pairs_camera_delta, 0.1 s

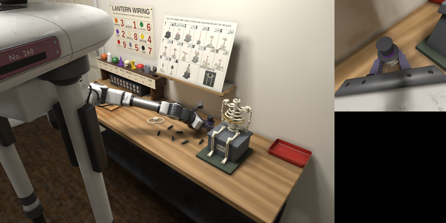R 216 72 1188, 81 32 48, 30 48 -83, 38. Base. Camera 1482, -2 -87 -50

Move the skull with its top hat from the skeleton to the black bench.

position x=+0 y=+1 z=+0 rotation rx=-0.1 ry=-0.1 rz=+0.2 grip=+14 | base forward=+0 left=+0 turn_left=+0.0
